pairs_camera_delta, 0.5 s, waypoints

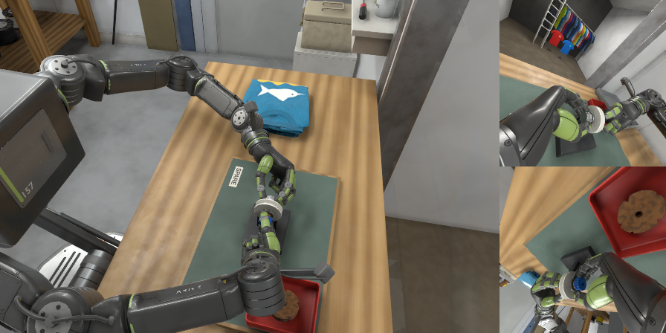R 33 117 772, -6 -72 70, 10 69 72, 25, tips 14 28 124, 25 67 126, 6 69 125, -10 40 61, -22 40 55. L 46 69 813, -25 86 -45, -97 -21 14, 15, tips 15 -33 123, 24 -62 125, 6 -63 125, -10 -43 56, -22 -42 51. Base. Camera 742, 1 -67 -74

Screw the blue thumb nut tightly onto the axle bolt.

R: position x=-2 y=+0 z=+0 rotation rx=-11.6 ry=+34.0 rz=-30.7 grip=+1 thumb thumb_x=+0 thumb_y=-1 thumb_z=+0 index index_x=+0 index_y=+1 index_z=+0 middle middle_x=+0 middle_y=+1 middle_z=+0 ring ring_x=+0 ring_y=+0 ring_z=-1 little little_x=+1 little_y=+0 little_z=+0 | L: position x=+2 y=+0 z=-1 rotation rx=+10.8 ry=-31.8 rz=+28.9 grip=-14 thumb thumb_x=+2 thumb_y=-15 thumb_z=-5 index index_x=-2 index_y=+9 index_z=-3 middle middle_x=+0 middle_y=+9 middle_z=-4 ring ring_x=+0 ring_y=+0 ring_z=+0 little little_x=+1 little_y=+0 little_z=+0 | base forward=+0 left=+0 turn_left=+0.0
